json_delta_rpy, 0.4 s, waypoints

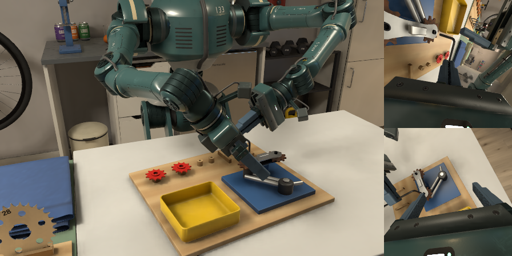R 647 -87 930, 9 66 -74, 99 -13 0, 110. L 511 -53 925, 13 -86 -49, 8 -48 87, 3. Base. Camera 1187 -393 1271, -87 29 -41, 32 95 -1

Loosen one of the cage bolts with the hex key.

{"right": {"position": {"x": -0.1, "y": 0.2, "z": -0.1}}, "left": {"position": {"x": -0.2, "y": 0.0, "z": -9.8}, "rotation": {"roll": 0.2, "pitch": -4.0, "yaw": -0.4}, "grip": 0.00}, "base": {"forward": -0.1, "left": -0.1, "turn_left": 0.0}}
